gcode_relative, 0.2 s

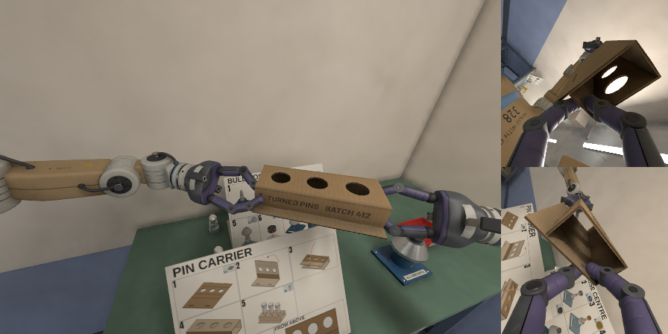R 434 -101 396, 7 100 -6, 63 0 78, 0, tips 0 -8 146, 0 8 147. L 367 108 416, -2 -100 -2, 77 -3 64, 0, tips 0 7 147, 0 -9 147. Base. Head 19 29. Camera 103 30 630, 82 29 -49, 33 -94 0

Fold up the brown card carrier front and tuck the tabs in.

T1 G91 G1 X-1.0 Y0.9 Z-0.1 A0.2 B1.9 C0.2 S0.0
T2 G91 G1 X1.3 Y-0.8 Z-1.0 A0.6 B-1.5 C0.0 S0.0
